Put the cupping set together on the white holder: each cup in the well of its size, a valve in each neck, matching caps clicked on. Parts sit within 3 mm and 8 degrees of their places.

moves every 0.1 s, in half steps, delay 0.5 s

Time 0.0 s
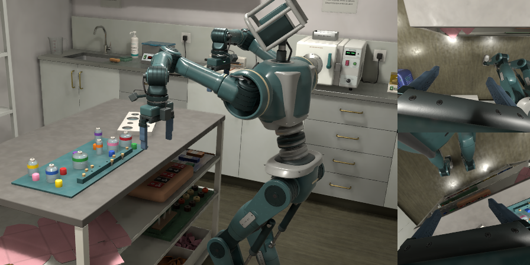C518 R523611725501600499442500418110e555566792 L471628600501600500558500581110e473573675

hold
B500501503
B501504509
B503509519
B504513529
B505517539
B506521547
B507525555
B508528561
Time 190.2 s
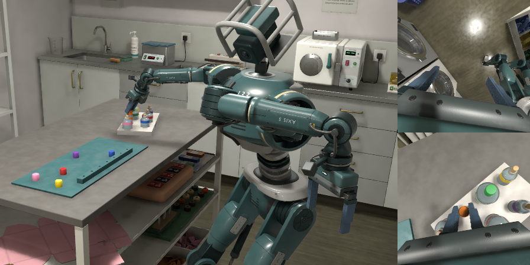C518 R420657785455586525549501587023e518602759 L578628486500600501461499592110e515573528

R500500500
R500492500
R500490498
R500492498
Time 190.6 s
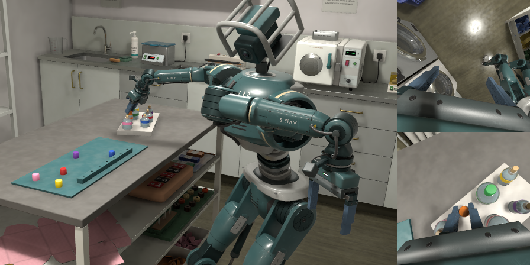C518 R420657785454585525549501587023e518602759 L578629486500600501461499592110e515573528

hold
hold
hold
R500506500
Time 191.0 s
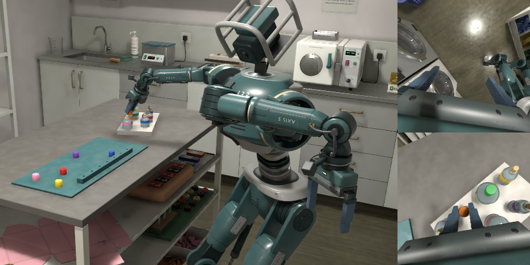C518 R420656785456586524549501587023e518602759 L578628487500600500461500592110e515573528

R500512500
hold
hold
hold
R500502498500500500516
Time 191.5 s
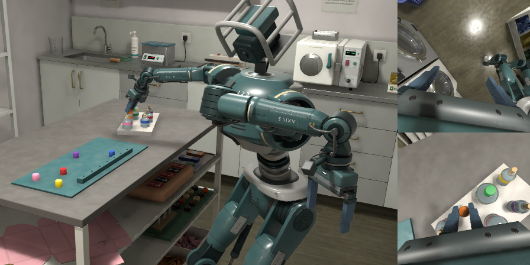C518 R420656785456586524549501587023e518602759 L578628486500600500461500592110e515573528

hold
hold
R502500502
hold
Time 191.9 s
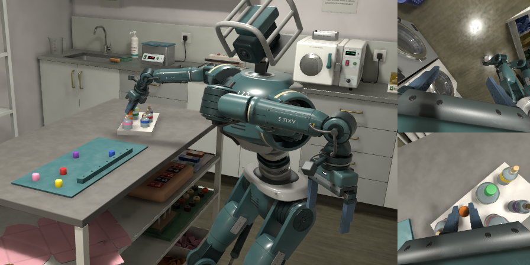C518 R420657785456586524549501587023e518602759 L578628486500600501461500592110e515573528

R500500500
hold
hold
R500486500
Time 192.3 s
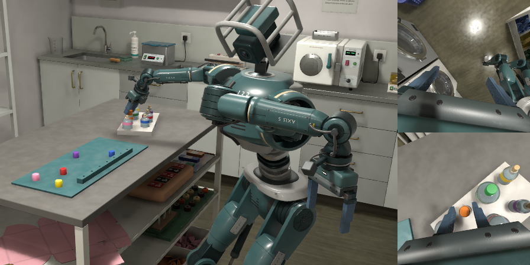C518 R420657785456586524549501587039e518602759 L578628486500600501461500592110e515573528

R499470496
R499466469500496500500e504502501
R498472439500494500500e506502501
R496482414500492500500e504500501
R496492400500490498500e500498500
R495496394500490500500e496500499
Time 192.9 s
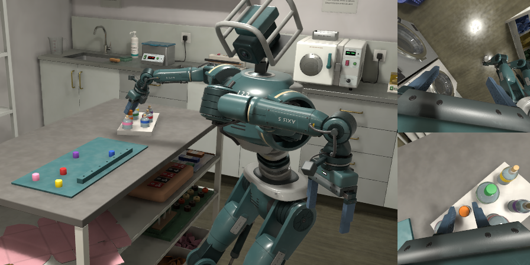C518 R420656785455586524549501587039e518602759 L578628486500600501461500592110e515573528

R495498392500490500500e490502498
R495498392498490500500
R495500392498488500500
R495502392500488500500
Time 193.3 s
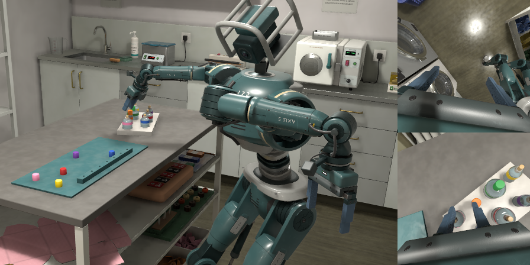C518 R420650773455586523546501589039e519602759 L578628486500600501461500592110e515573528

R495500392500490500500
R495500392500490500500e453498492
R495500392500490500500
R495500392498490500500
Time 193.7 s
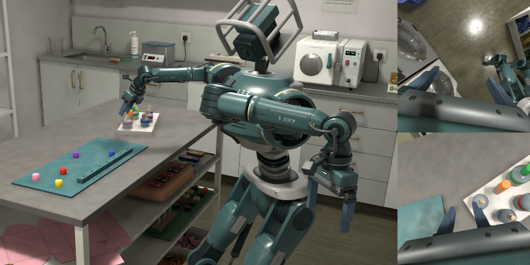C518 R419649750453586519539501592039e517602758 L578628486500600500461500592110e514573528

R495504392498490500500
R497510396500490500500
R496514402500490500500
R496520412500490500500
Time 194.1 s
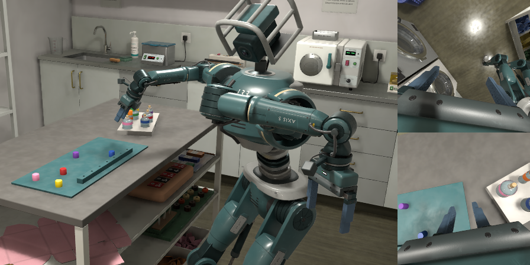C518 R418650727452586516532500595039e509600757 L578628486500600501461500592110e515573528

R498526427500492500500
R499534443500494500500
R499538457500496500500
R498540473
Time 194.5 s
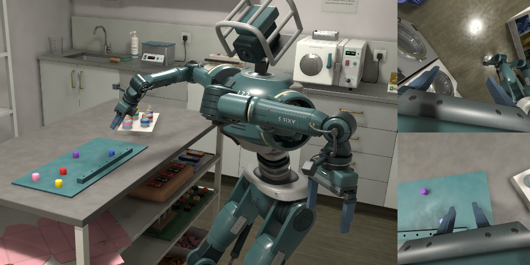C518 R418651704451586512525501597039e495599753 L578628486500600501461500592110e515573528

R498538486498498500500e483498491
R499528496
R500516500
R500508500
